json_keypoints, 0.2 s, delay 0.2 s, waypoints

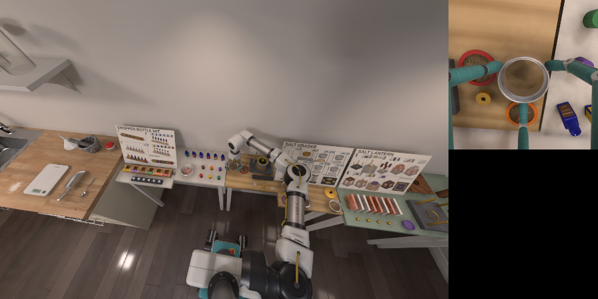R 602 26 899, 0 0 -100, 40 92 0, 71, tips 0 -41 199, 36 21 200, -36 21 199. Base. Camera 77 7 1878, 56 9 -82, 16 -99 0
{"arm": {"points": [601.9, 26.3, 1019.5, 584.2, -15.7, 899.6, 620.4, 67.3, 899.3], "thumb": [0.0, -40.8, 199.2], "index": [36.3, 21.2, 199.6], "middle": [-36.5, 21.2, 199.5]}, "base": [0.0, 0.0, 0.000]}

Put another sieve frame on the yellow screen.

{"arm": {"points": [585.9, -7.3, 1052.1, 570.4, -42.2, 932.2, 601.3, 26.7, 932.0], "thumb": [0.0, -28.9, 197.5], "index": [21.4, 12.1, 196.6], "middle": [-20.6, 12.2, 196.7]}, "base": [0.1, 0.3, 0.000]}
